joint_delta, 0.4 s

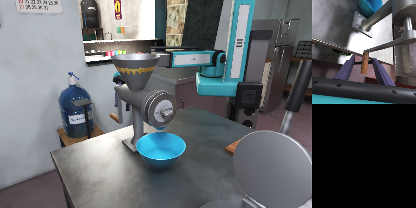R joints -40 93 125 39 -68 67, 534 601 89, -5 71 -70, 59 59 55, 58. Torso joints 627. Camera 242 1463 445, 14 -92 -36, -99 -14 -1

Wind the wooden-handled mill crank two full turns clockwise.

R490449549508549472500
